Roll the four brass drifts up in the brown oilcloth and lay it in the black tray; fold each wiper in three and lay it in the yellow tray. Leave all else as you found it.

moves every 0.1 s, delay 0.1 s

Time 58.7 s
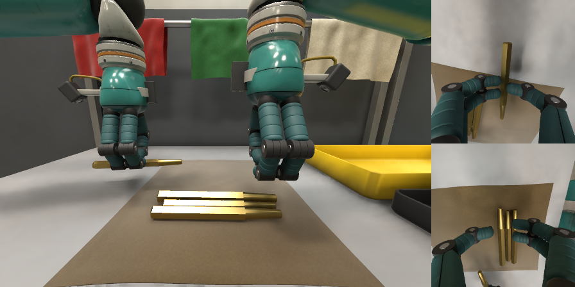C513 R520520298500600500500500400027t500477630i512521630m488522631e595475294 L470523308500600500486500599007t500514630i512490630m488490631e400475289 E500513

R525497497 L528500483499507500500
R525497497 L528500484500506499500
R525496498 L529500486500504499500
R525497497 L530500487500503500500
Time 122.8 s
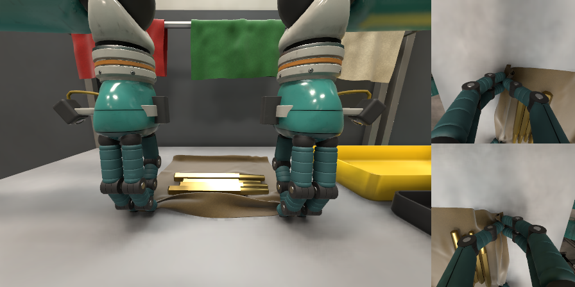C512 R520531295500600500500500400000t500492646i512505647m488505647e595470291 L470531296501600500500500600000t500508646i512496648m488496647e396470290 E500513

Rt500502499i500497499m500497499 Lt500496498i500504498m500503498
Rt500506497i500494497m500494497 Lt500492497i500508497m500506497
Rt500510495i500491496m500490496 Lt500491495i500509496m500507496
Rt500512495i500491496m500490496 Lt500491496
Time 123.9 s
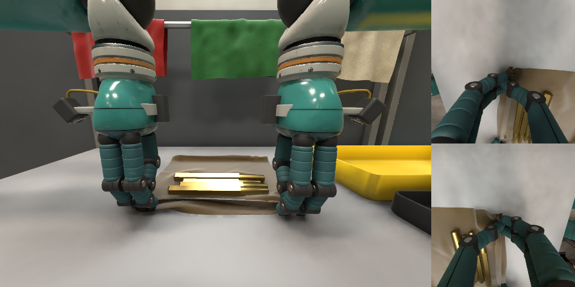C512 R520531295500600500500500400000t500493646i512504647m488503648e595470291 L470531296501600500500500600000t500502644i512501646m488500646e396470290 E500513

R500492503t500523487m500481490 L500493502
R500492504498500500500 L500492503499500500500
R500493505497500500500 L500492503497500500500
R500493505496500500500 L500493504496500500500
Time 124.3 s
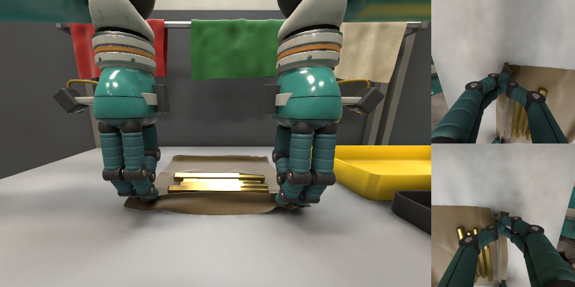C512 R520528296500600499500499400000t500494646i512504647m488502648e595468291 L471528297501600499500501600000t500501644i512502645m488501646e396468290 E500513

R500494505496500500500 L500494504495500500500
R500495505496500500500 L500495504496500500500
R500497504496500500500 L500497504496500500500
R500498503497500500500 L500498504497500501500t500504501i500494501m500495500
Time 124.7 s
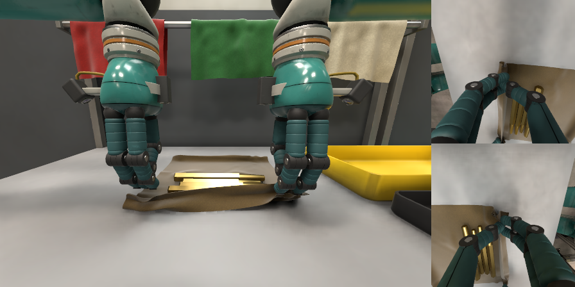C512 R520525298500600493500493400000t500494646i512504647m488502648e594468291 L470525298501600493500507600000t500501644i512502645m488501646e397467290 E500513

R500499502498500500500 L500499502498500501500
Lt500503501
Lt500493496i500504497m500506497
Lt500487493i500509495m500511495
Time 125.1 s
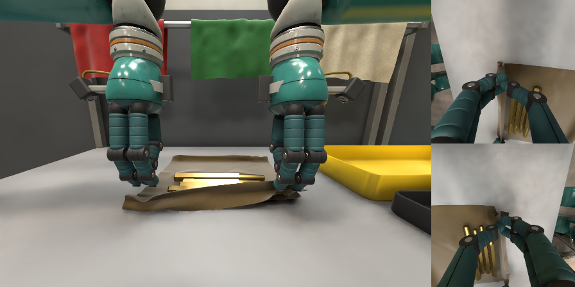C512 R520524299500599490500490401000t500494646i512504647m488502648e594468291 L470524299500599490500510599000t500502644i512498646m488497646e397467291 E500513

Lt500487493i500510495m500511495
Lt500487493i500510495m500511495
Lt500491495i500508496m500509496
Lt500492496i500507497m500508497
Li500506497
R500500501 Lt500493497m500507497
Lt500496498i500504499m500505498
Lt500496498i500503499m500504498
Lt500497499i500502499m500503498
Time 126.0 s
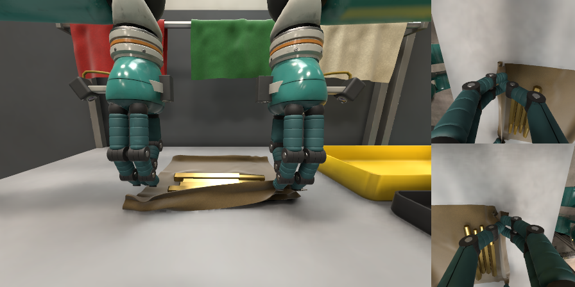C512 R520524299500599490500490401000t500494646i512504647m488502647e594468291 L470524299500599490500510599000t500501644i512498645m488498646e397467291 E500513

Lt500498499i500501499m500502499
Li500502499
Lt500497498m500504498
Lt500496498i500503498
Lt500495498i500504498m500505498
Lt500494497i500505497m500506497
Li500505498
Lt500495498i500504499m500505498
Lt500494497i500505498m500506497
Lt500496498i500504498m500504498
Lt500499499i500501499m500502499
Lt500498499i500502499m500503499
Lt500495498i500504498m500505498
Lt500494497i500505497m500506497
Lt500495498i500504498m500505498
Lt500497498i500503498m500504498
Lt500496498m500505498
hold
Lt500493497i500505498m500506497
hold
Lt500494497
Lt500498499i500503499m500504499
Li500502499m500503499
Lt500498499
Lt500499499i500501499m500502498
Li500502499
Lt500496498i500504498m500505498
Lt500490495i500508496m500509496
Li500508496
Lt500493496i500506497m500507497
R500499501 L502497500503500500500t500507501i500492501m500493501
R500498502499500500500 L504493500506500499500t500525504i500473503m500472503
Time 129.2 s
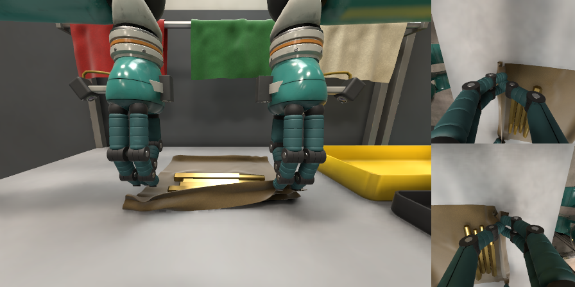C512 R520524299500599490500490401000t500494646i512504647m488502647e594468291 L470524299500599490500510599000t500501643i512499645m488498646e397467291 E500513

R500496503 L507489499509500499500t500544502i500459502m500459501e504489501
R500496504499500500500e498495501 L509489499511500500500i500465501m500466500e506487502
R500496505 L511491498513500500500t500525498i500476498m500478498
R500496506498500500500 L513493498513500500500t500510499
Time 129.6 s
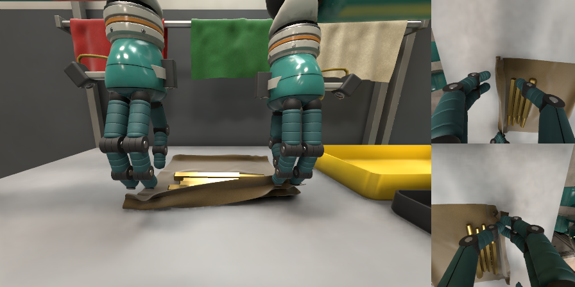C513 R526521300500599488500488401000t500494646i512504647m488502647e599465292 L479519299501600502500498600055t500537647i512465648m488464648e405462291 E500513

R500497505 L515498498512500500500
R500497506499500500500 L516500499510500500500i500498500
R500498506499500500500 L515502499509500500500m500499500
R500499507498500500500 L515502500509500500500
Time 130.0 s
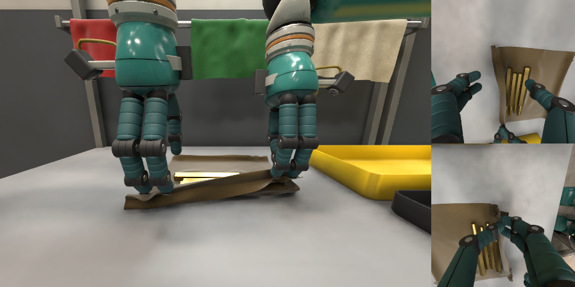C513 R526520303500599486500486401000t500494646i512504647m488502647e599464293 L485517299500598520500480598075t500547646i512454646m488455647e411460294 E500513

R500499507 L515503500509500500500
R500499506499500500500 L514505500508500500500
R500499505499500500500 L510507501505500500500
R500500505 L507509502
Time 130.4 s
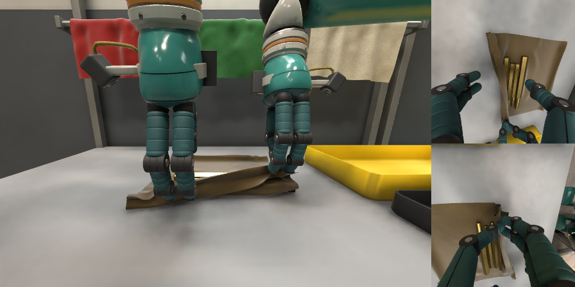C513 R526519306500599484500484401000t500494646i512504647m488502647e597465293 L492519300500594533500467594076t500547646i512454647m488454647e420461298 E500513

R500500504 L504508502
R500500503 L502506501
R500500501499500500500
R500500500
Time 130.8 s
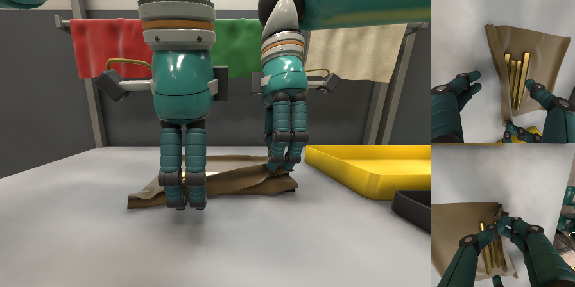C513 R526519307500599483500483401000t500494646i512504647m488502647e597465293 L494522300500594534500466594076t500547646i512454647m488454647e421462298 E500513

hold
hold
L498502501
L496504501
L493506502
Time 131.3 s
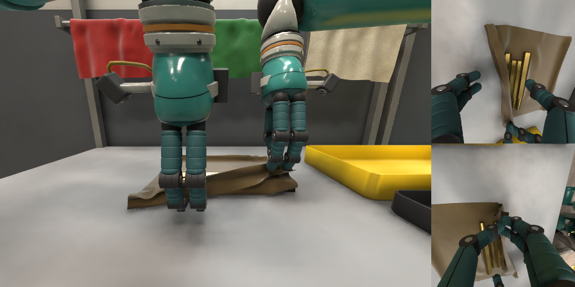C513 R526519307500598483500483402000t500494646i512504647m488502647e597465294 L493523301500594534500466594076t500547646i512454647m488454647e421463298 E500513

L492507504
L494506507
L497503510
L499501512e496497499
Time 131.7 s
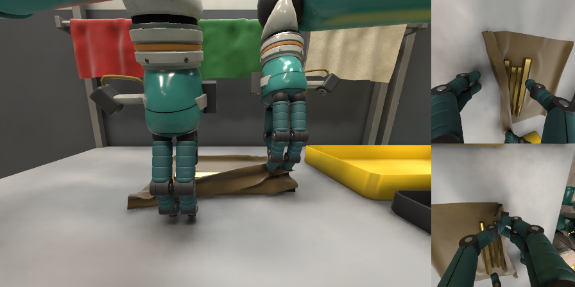C513 R526519307500598483500483402000t500494646i512504647m488502647e597465294 L490525302500594534500466594076t500547646i512454647m488454647e418464297 E500513

L500500512
L500500512
L500500512
L500499511
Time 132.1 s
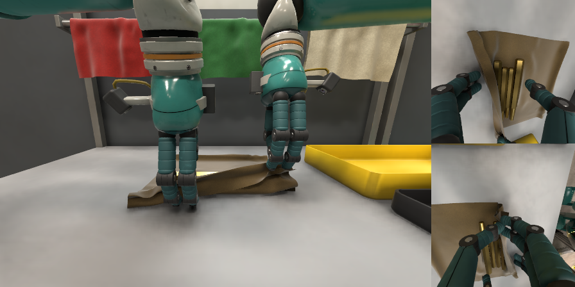C513 R526519307500598483500483402000t500494646i512504647m488502647e597465294 L490525308500594534500466594076t500547646i512454647m488454647e417463297 E500513

L500498509
L500498506
L500498504
hold
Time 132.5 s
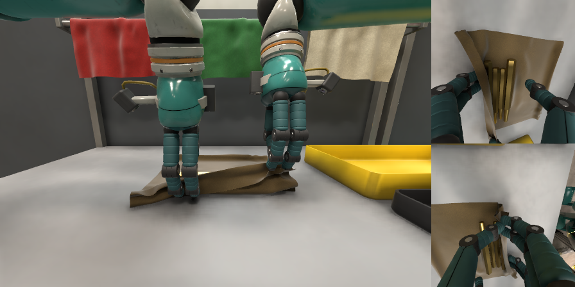C513 R526519307500598483500483402000t500494646i512504647m488502647e597465294 L490524311500594534500466594076t500547646i512454647m488454647e416463297 E500513

L500499501
hold
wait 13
R500500502499500500500 L500498501
R500500504497500500500 L500497502
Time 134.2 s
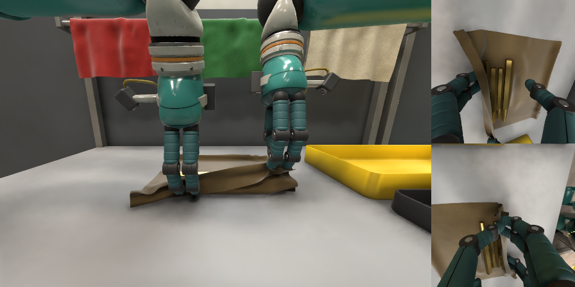C513 R526519307500598482500482402000t500494646i512504647m488502647e597465294 L490524312500594534500466594076t500547646i512454647m488454647e416463297 E500513

R500501506495500500500 L500495505
R500503507494500500500 L500494506
R500503507494500500500 L500493507
R500503507494500500500 L500494507
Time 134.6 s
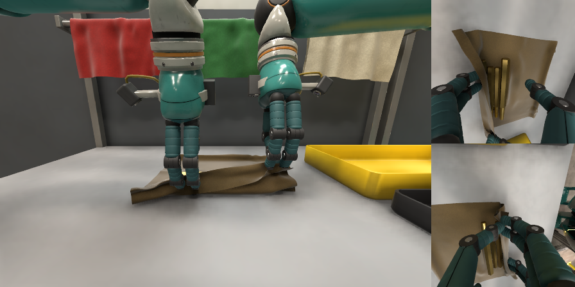C513 R526520310500597475500475403000t500494646i512503647m488502647e594467295 L490522314500594534500466594076t500547646i512454647m488454647e416462296 E500513

R500503507495500500500 L500496508
R500504507495500499500 L500497509
R500505506496500499500 L500498509
R500505506497500500500 L500499509
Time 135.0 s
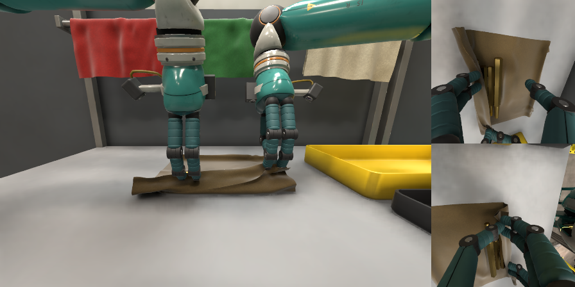C513 R526521312500594467500467406000t500494646i512503647m488502647e591468296 L490520317500594534500466594076t500547646i512454647m488454647e416461296 E500513

R501504505497500500500 L500500508
R500504504 L500500507
R500503503498500500500 L500500505
R500502503 L500500503
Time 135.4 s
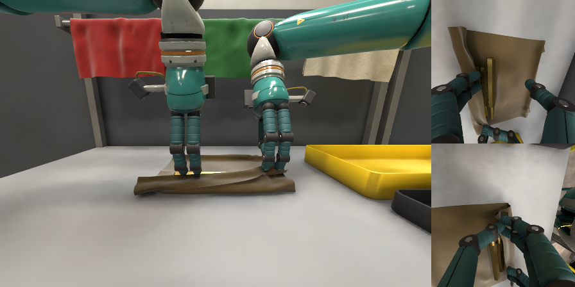C513 R526523314500593464500464407000t500494646i512503647m488502647e590470297 L490520321500594534500466594076t500547646i512454647m488454647e416461296 E500513

L501500502
hold
R500500500 L500500500
hold
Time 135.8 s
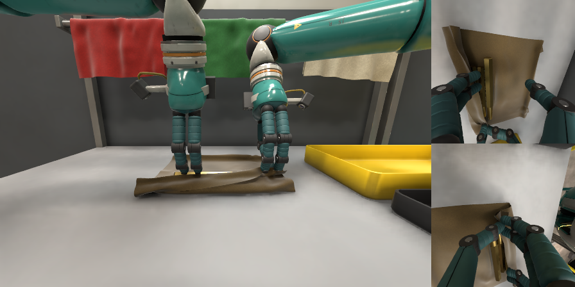C513 R526523315500593463500463407000t500494646i512503647m488502647e589470297 L490520321500594534500466594076t500547646i512454647m488454647e416461297 E500513

Lt500496500i500504500m500504500
L498495498497500500500t500488500i500512500m500512500
L495491494493500500500i500512500m500512500
L491490489490500500500t500489500i500512500m500512500
L487492485487500500500t500492500
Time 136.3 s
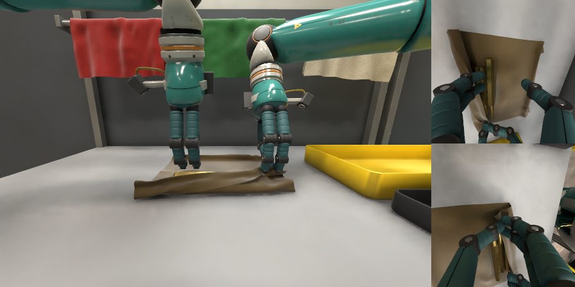C513 R526523315500593463500463407000t500494646i512503647m488502647e589470297 L489518320500596529500471596058t500538646i512463647m488463647e415460296 E500513

L485496482487500500500t500494499i500505499m500505499
L484500481489500500500t500497500i500503500m500503500e485497493
L484503480491500500500i500501500m500501500
L484503481492500500500t500491498i500507499m500507499
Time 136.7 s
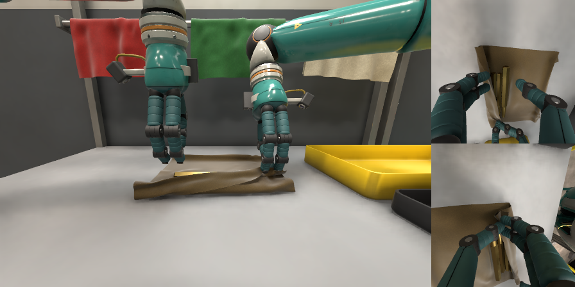C513 R526523315500593463500463407000t500494646i512503647m488502647e589470297 L482516311501599511500489599043t500530645i512470646m488471646e408459293 E500513

L485505483493500500500t500497500i500503500m500503500
L487505486495500500500t500494499i500505499m500505499
L491504489496500501500t500488497i500510498m500510498
L494503493t500502501i500500501m500500501
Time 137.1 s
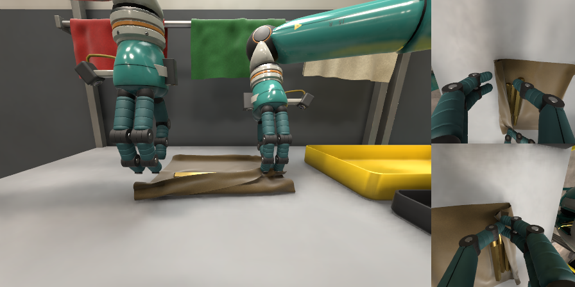C513 R526524315500593463500463407000t500494646i512503647m488502647e589470297 L476518304501600502500498600032t500524645i512475646m488475646e403461290 E500513

L497502496499500500500m500497501
L499501499
hold
Li500499500
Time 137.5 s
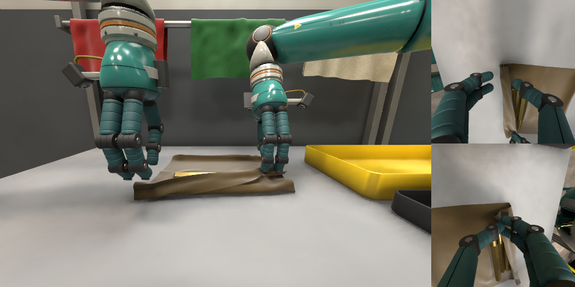C513 R526524315500593463500463407000t500494646i512503647m488502647e589470297 L475519302500600500500500600034t500526645i512475647m488475646e402461289 E500513

hold
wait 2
L500505500
L500511501
L501514501
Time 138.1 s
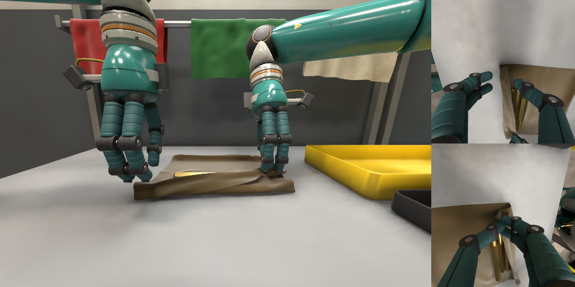C513 R526524315500593463500463407000t500494646i512503647m488502647e589470297 L475520303500600500500500600036t500527646i512474647m488474646e402461290 E500513

L501513501
L500513501
L500512501
L500508501
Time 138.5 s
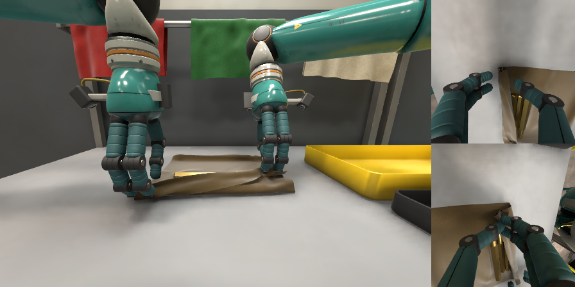C513 R526524315500593463500463407000t500494646i512503647m488502647e589470297 L475526303500600500500500600036t500527646i512474647m488474646e402464290 E500513

hold
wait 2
Lt500495500i500505500m500504500
Li500506500m500505500
Lt500494500
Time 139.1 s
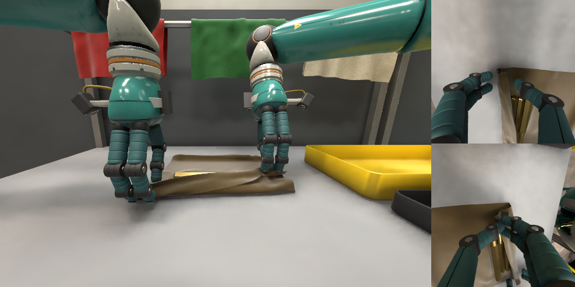C513 R526524315500593463500463407000t500494646i512503647m488502647e589470297 L475527303500600500500500600034t500526646i512475647m488475646e402466290 E500513

Lt500494500i500506500m500505500
Lt500495500i500506500m500505500
Lt500495500i500506500m500505500
Lt500495500i500506500m500505500
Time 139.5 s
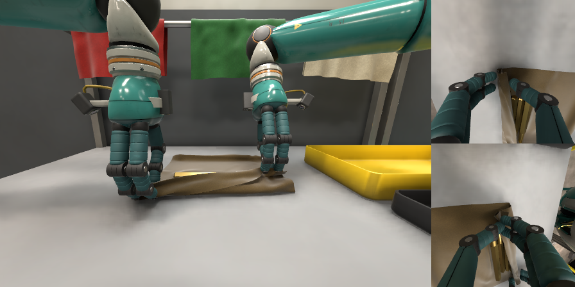C513 R526524315500593463500463407000t500494646i512503647m488502647e589470297 L475527303500600500500500600019t500518646i512483647m488482646e402466290 E500513

Lt500495500i500506500m500505500
Lt500495500i500506500m500505500
Lt500495500i500506500m500505500
Lt500495500i500506500m500505500
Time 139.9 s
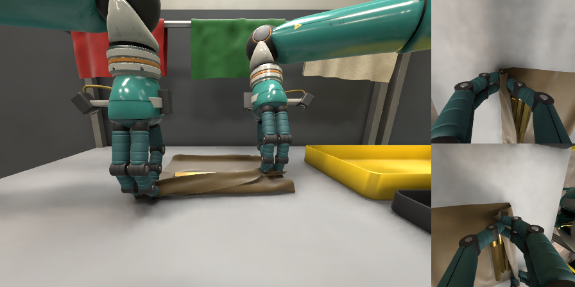C513 R526524315500593463500463407000t500494646i512503647m488502647e589470297 L475527303500600500500500600008t500513646i512489647m488486647e402466290 E500513

Lt500495500i500506500m500505500
Lt500495500i500506500m500505500
Lt500494500i500506499m500505500
L500499500499500500500t500494499m500505500
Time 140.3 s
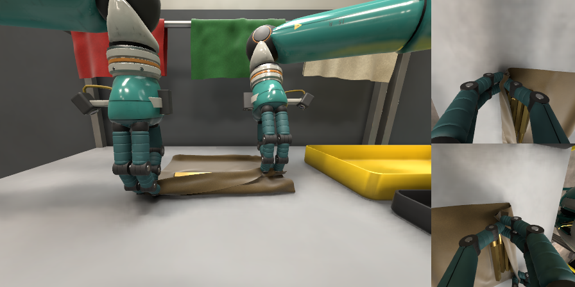C513 R526524315500593463500463407000t500494646i512503647m488502647e589470297 L475527303500600500500500600000t500508646i512494648m488492647e402466290 E500513

R500498501 L500497501497500500500t500498499m500506500
R501496501 L500494503496500500500i500504498m500507499
R501495502501500500500 L500492504495500500500t500488494i500511495m500508496
R501495502 L500491506494500500500t500479490i500516492m500513493
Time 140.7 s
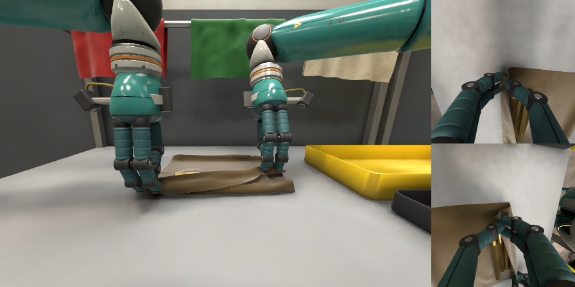C513 R526523315500593463500463407000t500494646i512503647m488502647e589470297 L475526304501600497500503600000t500508647i512495648m488495648e402465290 E500513

R500494502501500500500 L499492507494500500500t500474486i500520490m500517490
R500494503501500500500 L499492507494500500500
R501495503502500500500 L499492507495500500500
R501496503502500500500 L499493508495500500500
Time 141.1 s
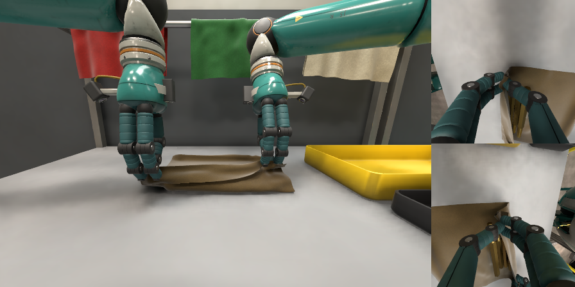C513 R526520316500593464500464407000t500494646i512503647m488502647e589468297 L475522306501599488500512599000t500507646i512495648m488495647e404465291 E500513

R501496504502500500500 L499495509495500500500
R500496505502500500500 L499497510495500501500
R500497505503500500500 L499498511496500501500
R501498505503500500500 L499499510496500500500
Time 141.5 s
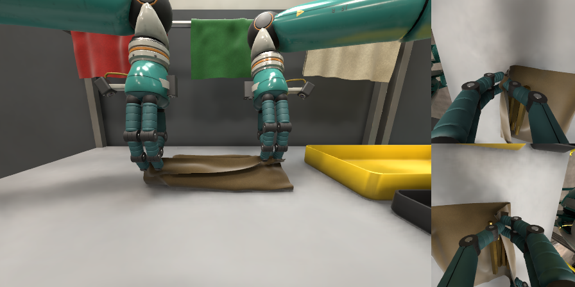C513 R526519318500595468500468405000t500494646i512503647m488502647e589467297 L475520310500598480499520598000t500507646i512495648m488495647e407465293 E500513

R501498505502500500500 L499499510496500500500
R500499506502500500500 L499500510497500500500
R500499505502500500500 L499500509497500500500
R500499504 L499500507
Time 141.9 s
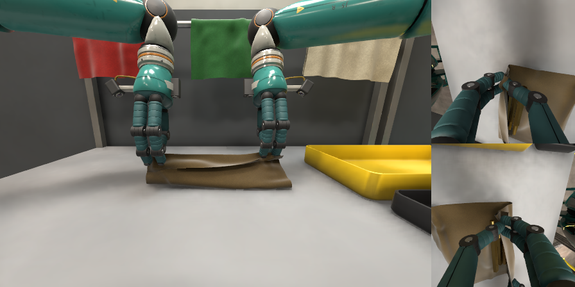C513 R526518320500596471500471404000t500494646i512503647m488502647e589466297 L475520314501597475500525597000t500507646i512495648m488495647e409465294 E500513

R500500503501501500500 L499500506499500500500
hold
R501500500 L500500501
hold
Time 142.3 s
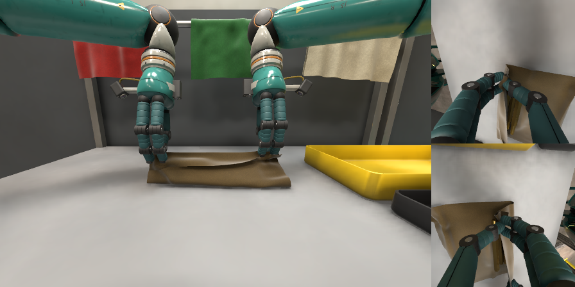C513 R526518321500596472500472404000t500494646i512503647m488502647e589466297 L474520316501596473500527596000t500507646i512495648m488495647e410466294 E500513

hold
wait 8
R500501501 L500500501
R500503505 L500502504
R500506509 L499504508
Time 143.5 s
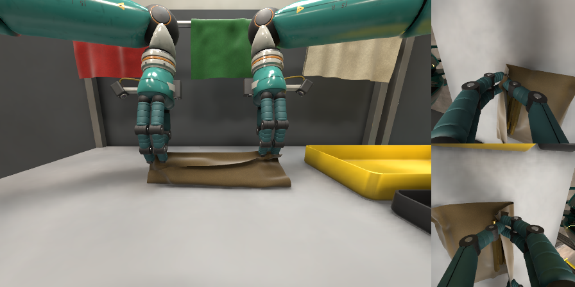C513 R527518321500596472500472404000t500494646i512503647m488502647e589466297 L475520316501596473500527596000t500507646i512495648m488495647e410466294 E500513

R500508510 L499506509
R501510510 L500507509
R500510509 L500508508
R500510507 L500508507
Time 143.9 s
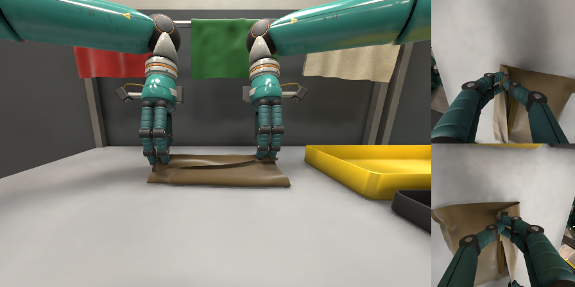C513 R527521325500596472500472404000t500494646i512503647m488503648e587468298 L475522320501596473500527596000t500506646i512495648m488495647e412467295 E500513

R500506504 L499505504
R501502502 L499502502
hold
L500500500
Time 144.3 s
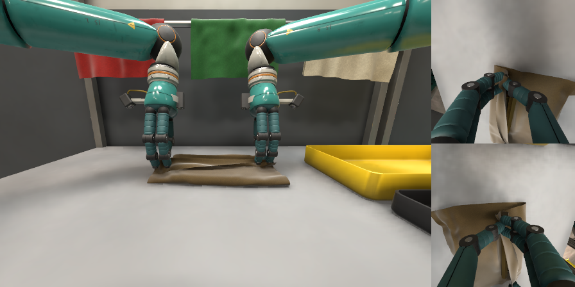C513 R526524327500596472500472404000t500494646i512503647m488503648e586469298 L474524322501596473500527596000t500506646i512495648m488495647e413468296 E500513

R500500500
Rt500522487m500482490 Lt500477487i500520490m500516491
Rt500513492i500491494m500491494 Lt500486491i500511493m500508494
Rt500497498i500506498m500506498 Lt500502497i500496497m500495498
Rt500487499i500515499m500515499 Lt500513499i500487499m500487500
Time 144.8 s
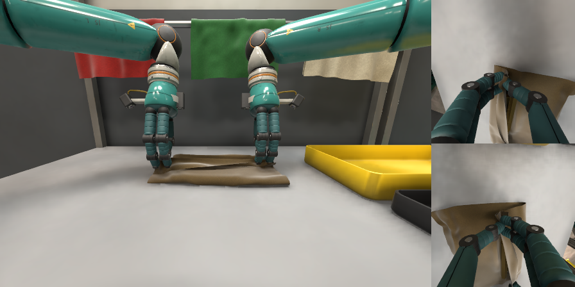C513 R527524327500596472500472404000t500494646i512504647m488503647e586469298 L475524322501596473500527596000t500506646i512495648m488495647e413468296 E500513

Rt500484501i500516501m500516500 Lt500515501i500486500m500486501
Rt500487501i500512501m500514500 Lt500513501
Rt500495501i500505501m500506501 Lt500505500i500495500m500495500
Ri500501500m500501500 Lt500501500m500499500
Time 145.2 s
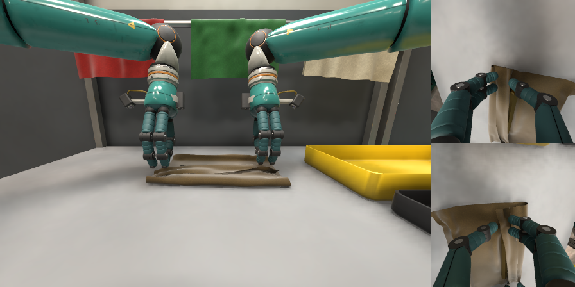C513 R527524327500596472500472404021t500480645i512518647m488518646e586469298 L474524322501596473500527596021t500520646i512482647m488482647e413468296 E500513

Lt500499500
hold
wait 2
R498490500503499500500 L502490500502500500500
R496481500506499500500 L504481500505500500500
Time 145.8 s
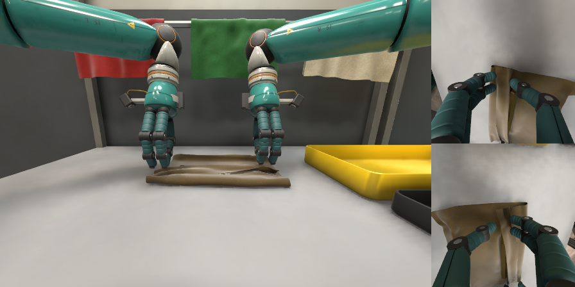C513 R526523327500596474500474404023t500479646i512519647m488519646e586468298 L475523322501596474500526596022t500520645i512481646m488481647e413467296 E500513

R494481498508500500500 L507481499508500500500
R492487495509501500500 L510487497509500500500
R490492492509500500500 L513491496509500500500
R489495490509500500500 L513494496509500500500
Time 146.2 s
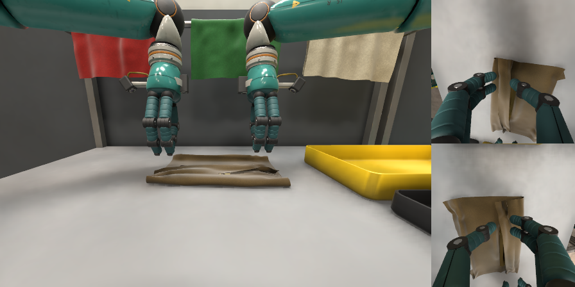C513 R523516326500599486500486401023t500479646i512519647m488519646e588464297 L479516321500599486500514599022t500520645i512481646m488481647e413463295 E500513

R493497494 L509498496506500500500
R497498498
R500500500500500500500
hold
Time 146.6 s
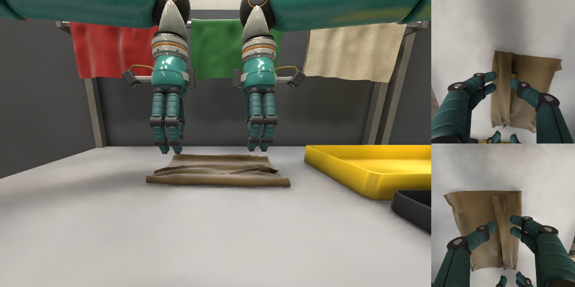C513 R521515324500600491500491400023t500479646i512519647m488519646e588463297 L481516320500600492500508600022t500520645i512481646m488481647e413462295 E500513

hold
R498501498504500500500t500496500i500504500m500504500 L502500499503500500500t500505500i500496500m500496500e499495499
R496502496508500500500t500491500i500509500m500509500 L506501499507500500500t500509500i500491500m500491500
R495503494511500500500 L509502498512500500500i500492500
